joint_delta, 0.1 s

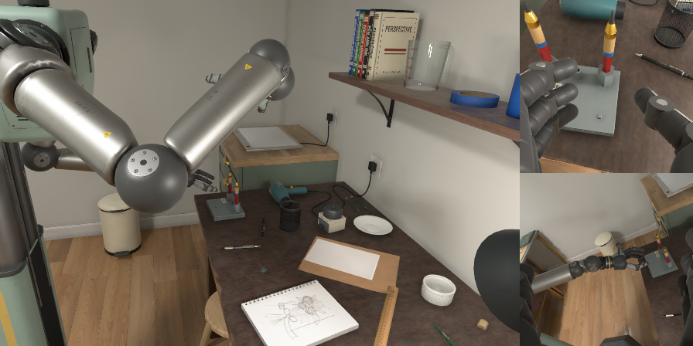R joints 52 45 -31 106 -68 35 170, 496 -57 1354, -12 96 -25, 92 1 -38, 126, tips 0 -75 145, 23 74 147, 0 74 147, -23 74 147. L joints -28 -7 20 107 -11 -17 91, 466 352 912, 87 16 -47, 18 -98 0, 49, tips 0 34 145, 23 -33 147, 0 -33 146, -23 -33 147. Torso joints 926. Base. Camera 317 -981 1520, 23 89 -38, 97 -24 3

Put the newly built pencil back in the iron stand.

R500500500501500500500500 L476499502590482361530501t500501500i500500500m500500500r500500500 B500500500
